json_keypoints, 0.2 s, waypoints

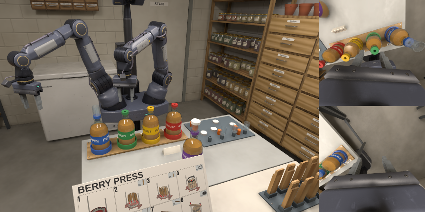R 280 -542 1031, 0 0 -100, -49 -87 0, 60. L 365 -111 1045, 0 0 -100, -36 -93 0, 48. Base. Camera 1269 -270 1447, -84 32 -43, 34 94 2
{"right": {"points": [280.5, -542.1, 1151.4, 299.8, -506.9, 1031.4, 260.1, -576.7, 1031.4]}, "left": {"points": [364.9, -110.5, 1165.1, 352.6, -142.4, 1045.2, 376.7, -79.2, 1045.0]}, "base": [0.0, 0.0, 0.000]}

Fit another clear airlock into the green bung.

{"right": {"points": [280.5, -542.1, 1151.4, 299.9, -507.1, 1031.3, 260.2, -576.9, 1031.5]}, "left": {"points": [375.3, -59.5, 1154.6, 364.8, -91.4, 1034.6, 385.3, -26.9, 1034.7]}}
